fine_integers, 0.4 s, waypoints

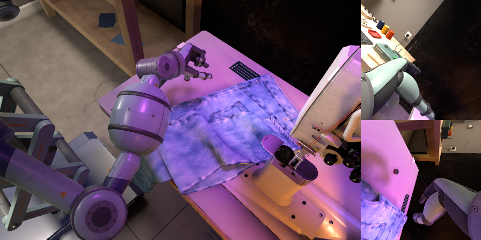R 604 -362 140, 65 -49 -58, 58 82 -5, 17, tips 15 24 124, 16 69 125, 7 43 74, -10 40 65. L 537 81 386, 59 -77 -25, -78 -62 6, 96, tips 15 12 123, 21 -106 124, 4 -106 125, -13 -107 122. Camera 193 -689 685, 37 39 -84, 72 -69 -1
60414,-36186,13985,6461,21198,-3964,1690,1529,2412,12408,1551,6861,12529,690,4344,7387,-1020,4026,6539,53651,8051,38620,19213,-8692,14433,9600,1501,1195,12310,2112,-10563,12425,398,-10616,12531,-1257,-10692,12153

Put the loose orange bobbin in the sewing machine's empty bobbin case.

62804,-26195,4547,5748,21118,-3046,2060,1455,2213,12478,1483,7187,12591,700,4351,7410,-1021,4026,6547,53663,8074,38602,19205,-8696,14441,9600,1501,1195,12310,2112,-10563,12425,398,-10616,12531,-1257,-10692,12153
